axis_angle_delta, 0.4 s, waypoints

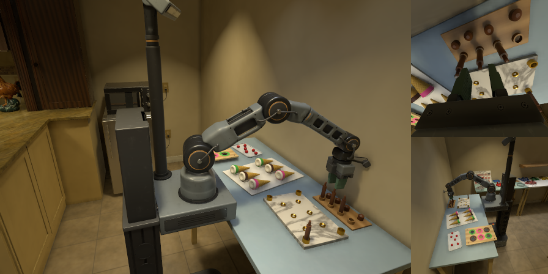R 622 -119 986, 0 -1 -100, -16 -99 0, 34. Base. Camera -158 -756 1522, 29 88 -37, 95 -31 1

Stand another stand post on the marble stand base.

position: 0.1 -0.2 -3.7; rotation: -0.16 -0.99 0.00 0.5; gripper: 3.4
base: 0.0 0.0 0.0
